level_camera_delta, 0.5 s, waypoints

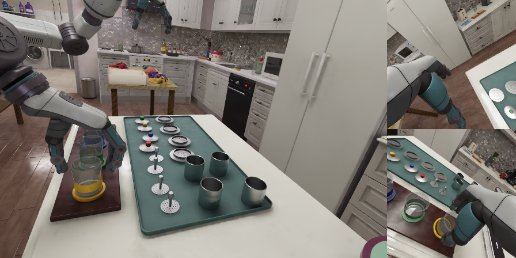R -201 266 384, 0 100 0, 94 0 34, 73, tips 22 11 154, 30 104 155, 5 104 155. L -183 -31 993, 0 100 0, -92 0 -38, 119, tips 22 14 152, 30 -130 154, 6 -130 154. Camera 353, 4 39 92, 99 -11 0

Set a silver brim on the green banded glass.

R500460500501499500502t500500500i500501500m500500500 L500500500500500500500
